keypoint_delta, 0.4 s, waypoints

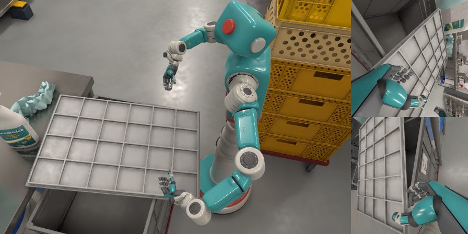R -21 850 786, 20 20 -96, -64 77 3, 41, tips 10 5 82, 14 56 83, 3 56 83, -8 57 80, -19 58 72. L -33 831 368, -34 -18 92, 56 -83 5, 41, tips 10 -5 82, 14 -56 83, 3 -56 83, -8 -57 80, -19 -58 72. Camera 1772, 0 81 59, 100 0 0

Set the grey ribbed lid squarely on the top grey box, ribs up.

R592579515459451493485477490i500501500m500500500r500500500l500501500 L603552464399496451425517440i500499500m500500500r500499500l500500500
